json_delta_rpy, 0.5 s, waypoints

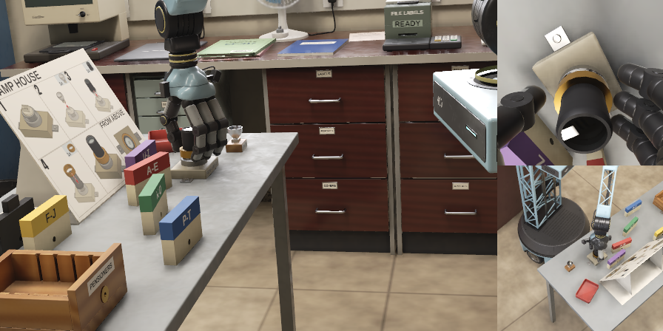R 638 -385 860, 0 0 -100, -70 72 0, 70, tips 0 -47 176, 30 45 178, 0 45 178, -30 45 178. Camera 493 1342 1337, 1 -96 -29, -100 1 -8

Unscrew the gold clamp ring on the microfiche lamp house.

{"arm": {"position": {"x": 0.1, "y": 0.3, "z": 0.1}, "rotation": {"roll": 0.0, "pitch": 0.1, "yaw": 0.5}, "grip": 0.33, "thumb": {"thumb_x": 0.0, "thumb_y": 11.1, "thumb_z": 0.0}, "index": {"index_x": 0.0, "index_y": -11.3, "index_z": 0.0}, "middle": {"middle_x": 0.0, "middle_y": -11.4, "middle_z": 0.0}, "ring": {"ring_x": 0.0, "ring_y": -11.4, "ring_z": 0.0}}}
